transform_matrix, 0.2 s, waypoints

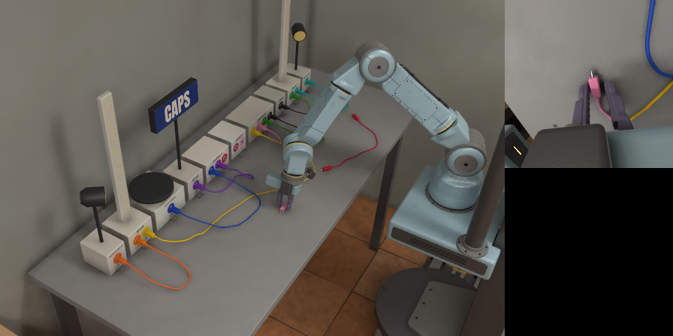R 466 339 16, 0 25 -97, 100 2 0, 22. Base. Camera -159 1543 1286, 41 -65 -64, -84 -54 1
matrix: -0.022 1.000 -0.002 0.466 0.969 0.022 0.247 0.339 0.247 0.003 -0.969 0.016; gripper: 0.022
base: 0.000 0.000 0.000

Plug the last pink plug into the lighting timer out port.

matrix: -0.022 1.000 -0.002 0.466 0.969 0.022 0.247 0.339 0.247 0.004 -0.969 0.016; gripper: 0.000
